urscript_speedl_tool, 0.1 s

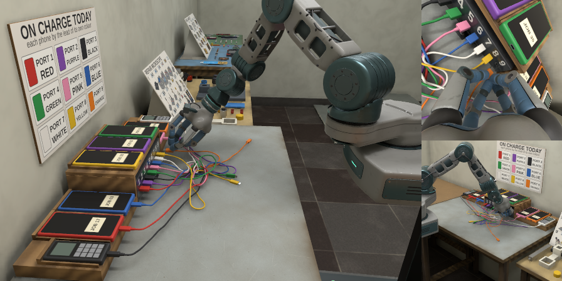R -114 477 1000, -67 74 -4, -10 -4 99, 12, tips 0 -20 158, 8 0 157, 0 11 158, -8 0 157. Base. Camera 530, 0 42 91, 100 0 0

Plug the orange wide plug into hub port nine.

speedl(in_tool([0.027, 0.007, 0.033, 0.11, 0.01, 0.29]), a=5)
rq_move(255)
set_thumb([0.000, 0.025, -0.020])
set_index([-0.037, 0.000, -0.033])
set_middle([0.000, -0.036, -0.033])
set_ring([0.034, 0.000, -0.029])
set_base([0.000, 0.000, 0.00])
